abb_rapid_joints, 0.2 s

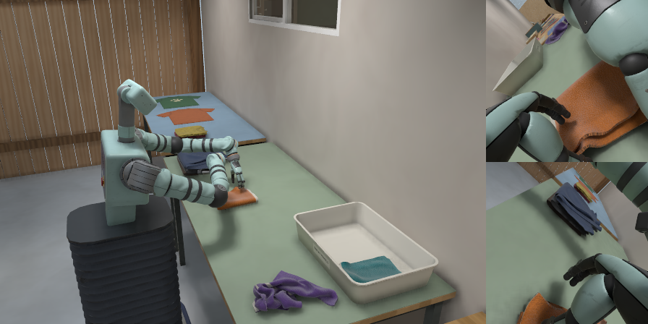R joints 70 12 -60 84 74 -73 29, 451 156 59, -1 0 -100, 35 94 0, 59, tips 12 4 104, 18 75 105, 3 75 105. L joints 59 44 -42 76 117 -84 -26, 559 149 58, -4 -1 -100, -16 99 -1, 59, tips 13 -3 105, 18 -75 106, 4 -75 105. Torso joints 227. Base. Camera -59 -1574 939, 33 86 -38, 93 -37 -3
T_ROB_R: MoveAbsJ [69.5,11.8,-59.9,84.3,74.2,-73.1,29.4], vmax, fine, tool0;
T_ROB_R: g_MoveTo 58.9;
T_ROB_R: Set_thumb [12.5,3.8,104.5];
T_ROB_R: Set_index [17.7,75.1,105.1];
T_ROB_R: Set_middle [3.3,75.5,104.7];
T_ROB_L: MoveAbsJ [59.2,43.6,-42.4,75.5,116.7,-83.7,-25.8], vmax, fine, tool0;
T_ROB_L: g_MoveTo 59.4;
T_ROB_L: Set_thumb [12.5,-3.4,104.7];
T_ROB_L: Set_index [17.6,-75.5,105.6];
T_ROB_L: Set_middle [3.5,-75.4,105.5];
Set_torso [226.6];
Set_base [0.0,0.0,0.0];

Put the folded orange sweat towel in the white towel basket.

T_ROB_R: MoveAbsJ [70.0,12.7,-58.7,85.9,75.2,-73.1,29.8], vmax, fine, tool0;
T_ROB_R: Set_index [17.7,74.9,105.1];
T_ROB_R: Set_middle [3.3,75.8,104.9];
T_ROB_L: MoveAbsJ [61.2,44.8,-43.2,77.0,117.3,-85.6,-22.7], vmax, fine, tool0;
T_ROB_L: g_MoveTo 59.9;
T_ROB_L: Set_thumb [12.6,-3.4,104.7];
T_ROB_L: Set_index [16.9,-75.4,105.0];
T_ROB_L: Set_middle [3.6,-75.4,105.4];
